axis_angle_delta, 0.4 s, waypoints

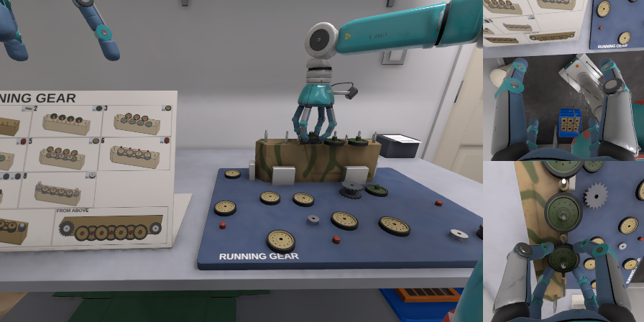R 398 -551 952, 0 1 -100, -5 100 1, 43, tips 0 -28 123, 28 0 123, 0 29 123, -28 0 123. L 416 -52 1112, 0 0 -100, 0 -100 0, 126, tips 0 73 123, 73 0 123, 0 -73 123, -73 0 123. Base. Head -43 21. Camera 145 -63 1077, 68 -64 -36, -68 -73 0

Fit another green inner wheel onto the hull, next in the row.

right position: -0.1 0.0 -0.9; gripper: 2.8; thumb: 0.0 0.9 -0.3; index: -1.5 0.0 -0.5; middle: 0.0 -1.4 -0.5; ring: 1.5 0.0 -0.5
left rotation: 0.01 -1.00 0.01 0.1
base: 0.0 0.0 0.0
